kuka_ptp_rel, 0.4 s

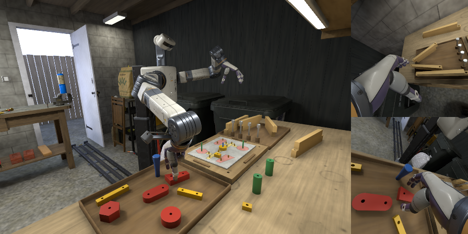R joints 85 72 -112 34 123 -110 -163, 344 -679 50, 0 0 -100, -54 84 0, 59, tips 15 9 125, 24 83 126, 6 83 125, -10 40 66, -22 39 59. L joints 97 26 -68 107 66 -105 73, 528 46 314, 0 0 -100, -100 0 0, 96, tips 15 12 123, 21 -106 124, 4 -106 125, -13 -107 122, -28 -104 102. Torso joints 692. Base. Camera 533 -1194 384, -30 92 -24, 95 30 -4

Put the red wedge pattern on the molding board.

R: PTP_REL {A1 -4.34, A2 -1.53, A3 0.76, A4 -2.26, A5 1.89, A6 1.84, A7 -1.69}
R: GRIP(46.5)
R: SET_thumb({thumb_x 0.1, thumb_y 2.7, thumb_z 0.0})
R: SET_index({index_x 0.0, index_y -5.8, index_z 0.0})
R: SET_middle({middle_x 0.0, middle_y -5.6, middle_z 0.1})
L: PTP_REL {A1 0.00, A2 0.02, A3 0.01, A4 0.05, A5 0.01, A6 -0.01, A7 0.03}
